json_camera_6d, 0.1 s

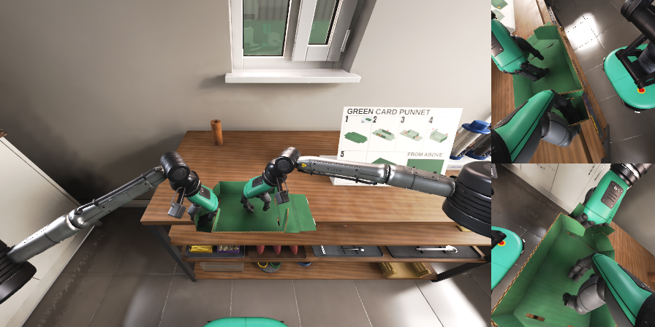R 43 152 561, 19 75 63, -97 5 23, 30, tips 15 24 125, 24 69 126, 6 70 125, -10 40 66, -21 39 59. L -148 179 519, -41 73 55, -89 -19 -42, 0, tips 16 -37 122, 22 -49 121, 5 -55 122, -10 -43 57, -22 -42 51. Base. Head 0 35. Camera 508, 0 -75 -67
{"right": {"position": [0.043, 0.152, 0.561], "rotation": [-0.140, 0.659, -0.739, -0.972, 0.050, 0.229], "gripper": 0.030, "thumb": [0.015, 0.024, 0.125], "index": [0.024, 0.069, 0.126], "middle": [0.006, 0.070, 0.125], "ring": [-0.010, 0.040, 0.066], "little": [-0.021, 0.039, 0.059]}, "left": {"position": [-0.148, 0.179, 0.519], "rotation": [0.202, 0.655, -0.728, -0.890, -0.187, -0.415], "gripper": 0.000, "thumb": [0.016, -0.037, 0.122], "index": [0.022, -0.049, 0.121], "middle": [0.005, -0.055, 0.122], "ring": [-0.010, -0.043, 0.057], "little": [-0.022, -0.042, 0.051]}, "base": [0.000, 0.000, 0.000], "head": [0.001, 0.610]}

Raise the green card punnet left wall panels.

{"right": {"position": [0.046, 0.163, 0.569], "rotation": [-0.138, 0.654, -0.743, -0.968, 0.068, 0.240], "gripper": 0.040, "thumb": [0.015, 0.024, 0.124], "index": [0.027, 0.090, 0.127], "middle": [0.007, 0.070, 0.126], "ring": [-0.010, 0.040, 0.065], "little": [-0.021, 0.039, 0.059]}, "left": {"position": [-0.146, 0.176, 0.521], "rotation": [0.212, 0.650, -0.730, -0.894, -0.172, -0.413], "gripper": 0.000, "thumb": [0.019, -0.066, 0.108], "index": [0.021, -0.045, 0.119], "middle": [0.005, -0.045, 0.118], "ring": [-0.011, -0.043, 0.056], "little": [-0.021, -0.041, 0.051]}, "base": [0.000, 0.000, 0.000], "head": [0.001, 0.610]}
